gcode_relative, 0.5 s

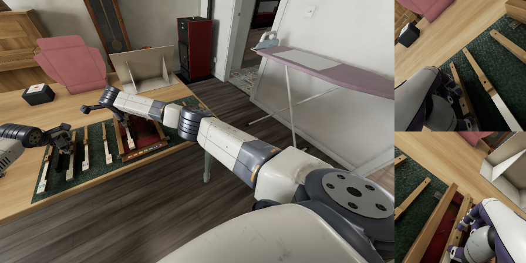R 752 27 829, 1 0 -100, 100 -3 1, 17, tips 15 24 124, 15 66 126, 7 45 63, -10 43 56, -21 42 54. L 746 280 791, 2 0 -100, -100 1 -2, 28, tips 15 -17 124, 15 -76 125, 7 -44 74, -10 -40 66, -21 -39 60. Base. Camera 119 -40 1300, 60 -34 -72, -49 -87 0

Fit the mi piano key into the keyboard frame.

T1 G91 G1 X-0.2 Y0.0 Z-4.8 A0.4 B-0.3 C0.0 S1.2
T2 G91 G1 X0.0 Y0.0 Z0.0 A0.0 B0.0 C0.0 S28.1
T2 M100 (thumb) 0.1 -0.5 1.0
